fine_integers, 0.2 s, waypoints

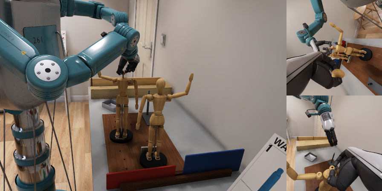R 394 100 1090, -38 22 -90, 47 88 2, 5, tips 18 32 107, 18 58 108, 6 44 67. L 404 243 1116, 48 8 -88, -15 99 1, 24, tips 16 -28 124, 24 -67 125, 6 -67 125. Base. Camera 585 -727 1333, -12 92 -36, 99 15 6
39402,10033,109016,-6569,-26226,-1714,455,1807,3159,10659,1825,5810,10819,627,4418,6700,40422,24348,111585,-1982,26332,581,2442,1575,-2790,12444,2392,-6734,12547,626,-6730,12470,0,0,0

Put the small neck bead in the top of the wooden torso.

39402,10034,108616,-6571,-26231,-1721,217,1798,3290,10531,1854,5572,10624,625,4427,6725,40418,24346,111588,-1982,26332,582,979,1650,-3682,12243,2359,-6241,12443,617,-6368,12378,-1,5,1
